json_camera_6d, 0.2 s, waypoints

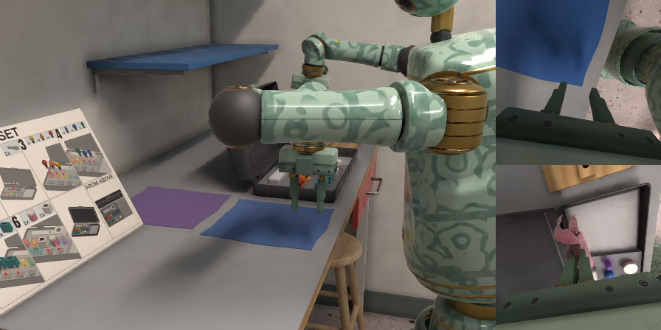R 182 -165 1705, -13 94 32, 94 22 -26, 4. L 123 83 1109, 1 96 27, 95 8 -31, 42. Base. Camera 469, -1 -96 -27
{"right": {"position": [0.182, -0.165, 1.705], "rotation": [0.311, -0.272, 0.911, 0.941, 0.222, -0.255], "gripper": 0.004}, "left": {"position": [0.123, 0.083, 1.109], "rotation": [0.317, -0.255, 0.913, 0.948, 0.077, -0.308], "gripper": 0.042}, "base": [0.000, 0.000, 0.000]}

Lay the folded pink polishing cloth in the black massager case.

{"right": {"position": [0.184, -0.159, 1.705], "rotation": [0.311, -0.270, 0.911, 0.940, 0.230, -0.253], "gripper": 0.000}, "left": {"position": [0.123, 0.083, 1.109], "rotation": [0.316, -0.255, 0.914, 0.949, 0.078, -0.306], "gripper": 0.042}, "base": [0.000, 0.000, 0.000]}
